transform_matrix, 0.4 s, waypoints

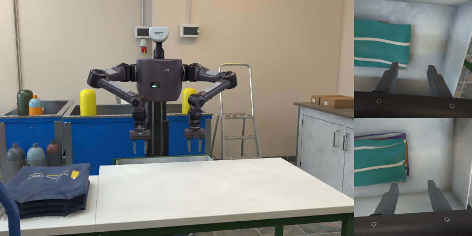R 447 -153 832, 1 0 -100, 0 -100 0, 48. L 451 157 831, 0 0 -100, 0 100 0, 48. Base. Camera 2492 -287 1349, -97 16 -16, 16 99 0
right matrix: 1.000 0.002 0.005 0.447 0.002 -1.000 0.004 -0.153 0.005 -0.004 -1.000 0.832; gripper: 0.048
left matrix: -1.000 0.000 0.001 0.451 0.000 1.000 0.002 0.157 -0.001 0.002 -1.000 0.831; gripper: 0.048
base: 0.000 0.000 0.000

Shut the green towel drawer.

right matrix: 1.000 0.002 0.015 0.436 0.002 -1.000 0.002 -0.152 0.015 -0.002 -1.000 0.832; gripper: 0.045
left matrix: -1.000 0.000 -0.001 0.452 0.000 1.000 0.002 0.157 0.001 0.002 -1.000 0.831
